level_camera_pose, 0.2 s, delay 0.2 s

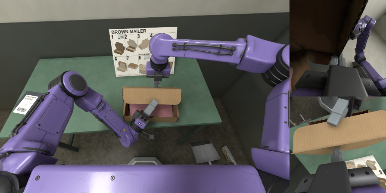R 54 476 362, -1 100 0, -100 -1 3, 0. L 45 502 276, 60 -51 62, -2 -78 -62, 6. Base. Head 0 58. Camera 1513, 0 85 52, 100 0 0
R513619340499600500400499503000 L511626319560449562498422438006 B500500500 E500500

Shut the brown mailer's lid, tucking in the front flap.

L511628320560463571498411455021
